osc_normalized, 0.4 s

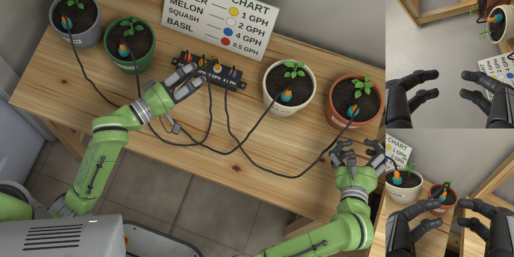R 549 -445 1046, 92 5 -39, 23 -87 44, 26, tips 18 -21 130, 18 21 130, -18 21 131, -18 -20 131. L 546 -26 1148, 82 -56 4, 16 17 -97, 36, tips 18 26 131, 18 -26 131, -18 -26 130, -18 26 131. Base. Camera 102 -175 2226, 27 10 -96, 36 -93 0

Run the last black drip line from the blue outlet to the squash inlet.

[0.000, 0.000, 0.000, 0.000, 0.000, 0.000, 0.60, 0.000, 0.000, 0.000, 0.000, 0.000, 0.000, 0.000, 0.000, 0.000, 0.000, 0.000, 0.000, -0.082, 0.209, 0.000, 0.317, -0.032, 0.128, 0.45, 0.000, 0.000, 0.000, 0.000, 0.007, 0.000, 0.000, 0.008, 0.004, 0.000, -0.008, 0.000, 0.000, 0.000, 0.000]
